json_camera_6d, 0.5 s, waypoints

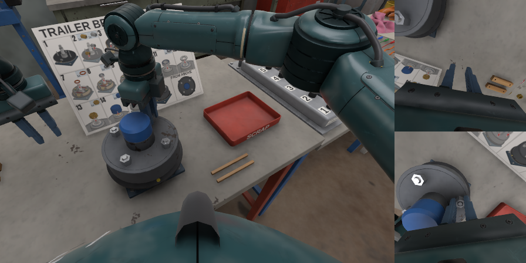R -116 -38 483, 1 67 74, 26 -72 65, 18. L -337 6 430, 1 67 75, -78 47 -42, 25. Base. Camera 451, 0 -66 -75
{"right": {"position": [-0.116, -0.038, 0.483], "rotation": [-0.966, -0.186, 0.180, 0.259, -0.717, 0.647], "gripper": 0.018}, "left": {"position": [-0.337, 0.006, 0.430], "rotation": [0.631, 0.576, -0.520, -0.776, 0.473, -0.417], "gripper": 0.025}, "base": [0.000, 0.000, 0.000]}

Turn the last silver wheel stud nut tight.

{"right": {"position": [-0.116, -0.038, 0.483], "rotation": [-0.202, -0.718, 0.666, 0.979, -0.155, 0.131], "gripper": 0.013}, "left": {"position": [-0.337, 0.005, 0.430], "rotation": [0.631, 0.576, -0.520, -0.776, 0.473, -0.417], "gripper": 0.025}, "base": [0.000, 0.000, 0.000]}
